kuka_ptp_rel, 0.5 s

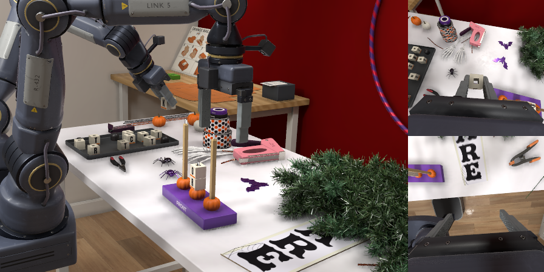R joints -3 1 -36 75 -16 93 -36, 321 -501 303, 0 0 -100, 0 -100 0, 110. L joints -16 27 33 101 -70 63 82, 497 14 236, 64 6 -77, 9 -100 0, 29. Torso joints 503. Base. Camera -254 -1316 571, 53 80 -27, 84 -54 3

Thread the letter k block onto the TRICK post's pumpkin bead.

L: PTP_REL {A1 -11.43, A2 9.79, A3 2.75, A4 -10.16, A5 -1.39, A6 6.47, A7 0.09}
L: GRIP(23.6)
